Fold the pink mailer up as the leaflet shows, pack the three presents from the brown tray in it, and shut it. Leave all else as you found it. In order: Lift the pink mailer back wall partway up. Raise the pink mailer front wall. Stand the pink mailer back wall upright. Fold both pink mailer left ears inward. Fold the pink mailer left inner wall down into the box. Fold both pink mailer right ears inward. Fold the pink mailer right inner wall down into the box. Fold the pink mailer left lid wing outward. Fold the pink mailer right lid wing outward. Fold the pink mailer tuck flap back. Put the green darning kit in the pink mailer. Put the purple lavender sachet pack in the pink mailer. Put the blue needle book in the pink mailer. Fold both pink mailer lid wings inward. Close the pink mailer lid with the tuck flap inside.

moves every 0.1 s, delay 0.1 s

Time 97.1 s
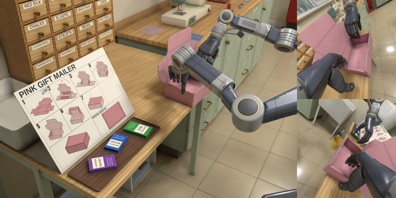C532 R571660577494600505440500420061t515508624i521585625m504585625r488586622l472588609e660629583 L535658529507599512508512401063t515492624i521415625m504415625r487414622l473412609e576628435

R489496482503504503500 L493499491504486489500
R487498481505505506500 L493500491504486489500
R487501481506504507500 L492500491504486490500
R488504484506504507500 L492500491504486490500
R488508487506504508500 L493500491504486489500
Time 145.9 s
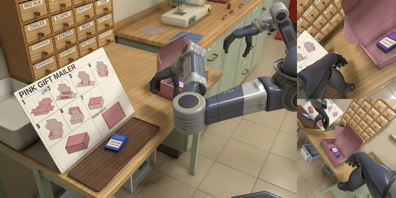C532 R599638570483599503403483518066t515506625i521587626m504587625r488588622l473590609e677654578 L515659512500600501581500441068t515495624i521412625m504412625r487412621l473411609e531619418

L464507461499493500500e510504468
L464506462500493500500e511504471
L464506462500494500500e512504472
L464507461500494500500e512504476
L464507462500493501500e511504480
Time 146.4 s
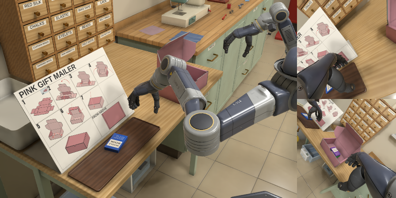C532 R599638570483599503403483518066t515506625i521587626m504587625r488588622l473590609e677654578 L495663491501600500588500452068t515495624i521412625m504412625r487412621l473411609e537621402

L464507462500493501500e510503483
L465506462500494500500e509503486
L465506461500494500500e508503488
L464506461500493501500e506501491
L473505471500495501500
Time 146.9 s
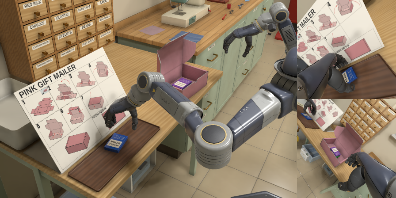C532 R599638569483599503403483518066t515506625i521587626m504587625r488588622l473590609e677654578 L474667470500600500593500463068t515495624i521412625m504412625r487412621l473411609e542622394

L488502486
L499500498500499500500
hold
hold
hold
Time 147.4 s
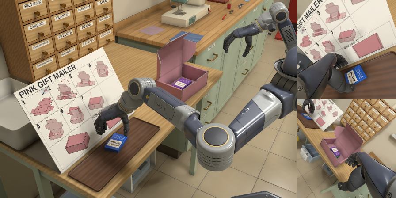C532 R599638570483599503403483518066t515506625i521587626m504587625r488588622l473590609e677654578 L471668466500600500594500466068t515495624i521412625m504412625r487412621l473411609e543623393

hold
L502499501
hold
hold
hold
L500513497
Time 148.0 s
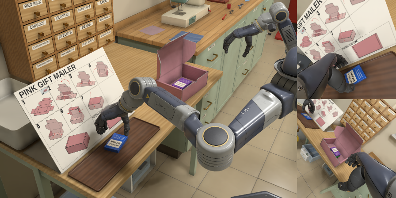C532 R599638570483599503403483518066t515506625i521587626m504587625r488588622l473590609e677654578 L471668467500600500594500466068t515495624i521412625m504412625r487412621l473411609e542623393

L500526494
L500527495
L500521498
L501511500
hold
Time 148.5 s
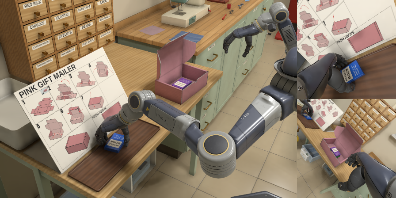C532 R599638569483599503403483518066t515506625i521587626m504587625r488588622l473590609e677654578 L471679465500600500594500466068t515495624i521413625m504412625r487412621l473411609e545629393

hold
hold
Lt500496500i501504500m500504500r500505500l499502500
Lt500488500i501512500m500512500r500512500l499510500
Li500512500m500512500r500512500
Lt500495500i500507500m500506500r500504500l500504499
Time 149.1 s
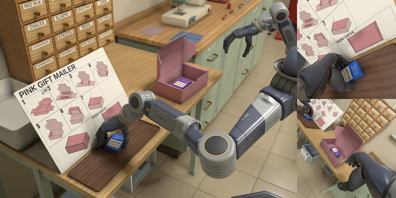C532 R599638570483599503403483518066t515506625i521587626m504587625r488588622l473590609e677654578 L471679465500600500594500466052t515488625i521420625m504421625r487421621l473421610e545630393

Lt500496500i500499500m500499500r500501500l500500499
Lt501488499i500502500m500500499
Lt501482497i500506499m500502499r501502500
hold
Lt500483497i500511499m500507499l500503500
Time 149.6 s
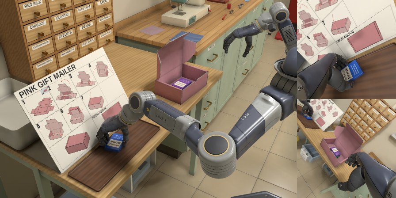C532 R599638570483599503403483518066t515506625i521587626m504587625r488588622l473590609e677654578 L471679465500600500594500466050t516485624i521419625m504419625r488420622l473421609e545629393

Lm500508499l500504500
hold
Lm500507499
hold
L501496499
L502478501e496486498
L505461505500501500500e494479498
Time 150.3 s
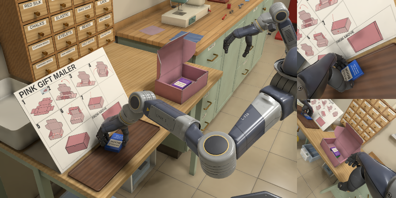C532 R599638570483599503403483518066t515506625i521587626m504587625r488588622l473590609e677654578 L471678465500600500594500466050t516486624i521421625m504421625r488421622l473425609e544627393

L518464517500503500500e493482502
L530476530500505500500e493490506
L535486537500506500500e491494511
L537491539500507500500t499483498r500503500e490497515
L538493539499507500500e489497517
